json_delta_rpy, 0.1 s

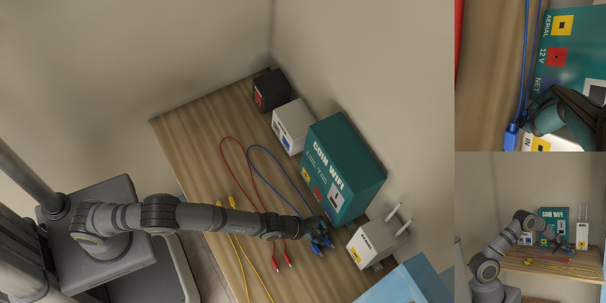R 649 -242 854, 36 -63 -68, 87 49 0, 3, tips 12 27 104, 13 48 105, 5 37 53. Base. Camera 291 -516 2254, 13 41 -90, 93 -37 -4

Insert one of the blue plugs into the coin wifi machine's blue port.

{"arm": {"position": {"x": -5.9, "y": 2.5, "z": 5.5}, "rotation": {"roll": 0.8, "pitch": 0.7, "yaw": -3.3}, "grip": 0.00}}
